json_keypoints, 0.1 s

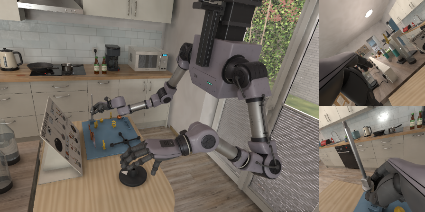R 562 -526 94, 76 7 -64, 11 -99 2, 8, tips 14 36 124, 22 59 125, 5 58 125, -11 40 62, -27 38 56. L 499 313 332, 53 -9 -84, -82 16 -54, 96, tips 15 12 123, 26 -105 124, 5 -106 125, -16 -106 122, -40 -102 103. Base. Camera 669 758 765, -40 -82 -42, -92 39 11
{"right": {"points": [471.1, -535.0, 171.2, 560.8, -512.3, 93.6, 563.9, -540.4, 94.1], "thumb": [14.5, 35.6, 124.1], "index": [21.5, 59.3, 124.7], "middle": [5.0, 58.4, 125.1], "ring": [-11.4, 40.3, 61.8], "little": [-27.1, 37.6, 56.4]}, "left": {"points": [435.0, 324.5, 432.5, 451.3, 322.8, 300.2, 546.9, 303.8, 363.2], "thumb": [15.0, 12.0, 123.1], "index": [25.9, -105.5, 124.4], "middle": [5.0, -106.2, 125.3], "ring": [-16.1, -106.3, 121.7], "little": [-39.7, -102.0, 103.2]}, "base": [0.0, 0.0, 0.000]}

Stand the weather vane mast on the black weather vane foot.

{"right": {"points": [472.7, -528.9, 203.6, 561.9, -506.0, 126.0, 565.1, -525.7, 126.4], "thumb": [18.6, 62.6, 112.5], "index": [20.6, 46.7, 120.0], "middle": [5.0, 44.3, 118.5], "ring": [-11.4, 40.2, 58.9], "little": [-27.1, 37.6, 55.1]}, "left": {"points": [435.3, 324.1, 432.6, 451.7, 322.4, 300.3, 547.2, 303.4, 363.3]}, "base": [0.0, 0.2, 0.000]}
